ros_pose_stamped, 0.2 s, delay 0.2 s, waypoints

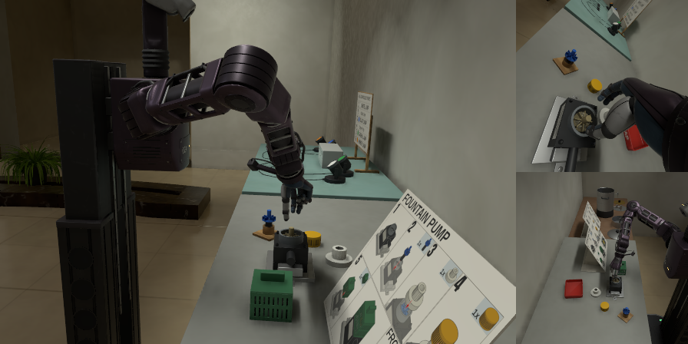R 397 -66 148, 0 0 -100, 43 90 0, 48, tips 13 9 105, 20 69 105, 6 70 105, -8 33 55, -18 33 50. Base. Camera 328 -1035 473, -2 97 -23, 100 2 3
pose: {position: {x: 0.3969, y: -0.0662, z: 0.1477}, orientation: {x: 0.220, y: 0.975, z: 0.001, w: 0.001}}
gripper: {position: 0.0481}
thumb: {thumb_x: 0.0129, thumb_y: 0.0091, thumb_z: 0.1046}
index: {index_x: 0.0203, index_y: 0.0693, index_z: 0.1054}
middle: {middle_x: 0.0058, middle_y: 0.0703, middle_z: 0.1047}
ring: {ring_x: -0.0082, ring_y: 0.0334, ring_z: 0.0554}
little: {little_x: -0.0182, little_y: 0.0328, little_z: 0.0496}
base: {forward: 0.0000, left: 0.0000, turn_left: 0.000}

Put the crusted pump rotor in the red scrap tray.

pose: {position: {x: 0.3974, y: -0.0662, z: 0.1337}, orientation: {x: 0.220, y: 0.975, z: 0.002, w: 0.001}}
gripper: {position: 0.0254}
thumb: {thumb_x: 0.0129, thumb_y: 0.0211, thumb_z: 0.1042}
index: {index_x: 0.0199, index_y: 0.0581, index_z: 0.1050}
middle: {middle_x: 0.0050, middle_y: 0.0590, middle_z: 0.1051}
ring: {ring_x: -0.0082, ring_y: 0.0333, ring_z: 0.0553}
little: {little_x: -0.0182, little_y: 0.0329, little_z: 0.0483}
base: {forward: 0.0006, left: 0.0002, turn_left: 0.000}
